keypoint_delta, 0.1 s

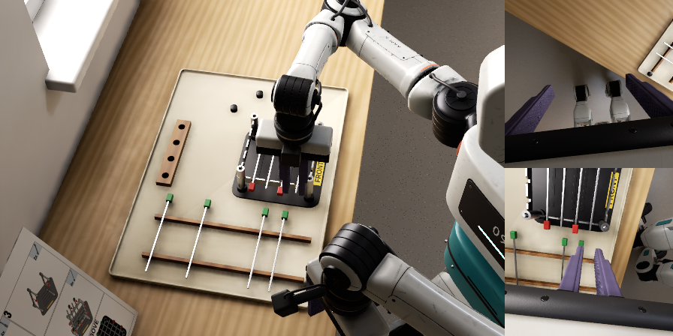R 36 1150 810, 1 100 1, 98 -1 -20, 20. L 86 997 420, 0 100 0, -44 0 90, 128. Camera 1260, -3 80 60, 100 4 0

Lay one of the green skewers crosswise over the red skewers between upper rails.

R479530444498500500498500500 L500500500501500500501500500
